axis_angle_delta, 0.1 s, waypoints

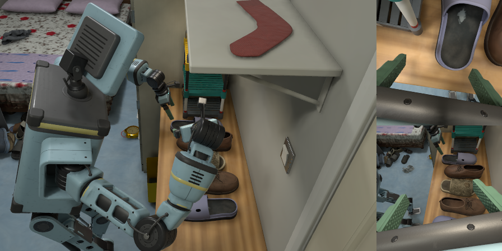R 444 -215 446, 5 81 -58, 99 3 12, 110. L 504 337 94, 38 -10 -92, -25 -97 0, 109. Base. Camera 181 -1005 1152, 23 73 -64, 96 -26 5

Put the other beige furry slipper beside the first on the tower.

right position: 0.0 0.0 0.0
left position: -2.1 -8.9 0.7; rotation: -0.88 -0.06 0.47 0.3
base: 0.0 0.0 0.0
